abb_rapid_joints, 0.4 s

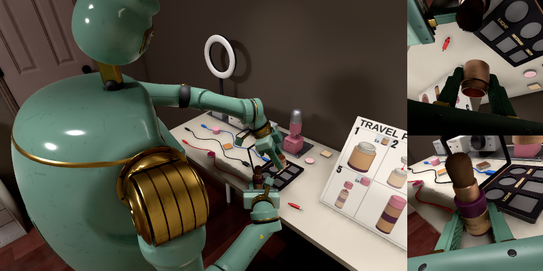R joints 2 4 -20 98 -128 48 -79, 446 15 27, 52 81 -27, 84 -54 0, 37. L joints 71 21 -78 99 77 -82 52, 511 -18 124, 33 -37 -87, 74 67 0, 37. Torso joints 333. Base. Camera 7 -514 704, 35 75 -56, 87 -48 -9
T_ROB_R: MoveAbsJ [2.4,3.6,-19.6,98.2,-128.3,48.2,-79.5], vmax, fine, tool0;
T_ROB_R: g_MoveTo 36.5;
T_ROB_L: MoveAbsJ [71.5,21.3,-77.9,99.4,76.8,-81.9,51.7], vmax, fine, tool0;
T_ROB_L: g_MoveTo 36.8;
Set_torso [333.0];
Set_base [0.0,0.0,0.0];

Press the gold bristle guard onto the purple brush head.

T_ROB_R: MoveAbsJ [2.5,3.6,-19.6,98.1,-128.6,48.3,-79.2], vmax, fine, tool0;
T_ROB_R: g_MoveTo 0.0;
T_ROB_L: MoveAbsJ [74.0,29.2,-79.6,119.2,79.1,-93.5,75.2], vmax, fine, tool0;
T_ROB_L: g_MoveTo 26.7;
Set_base [0.2,-0.1,0.0];
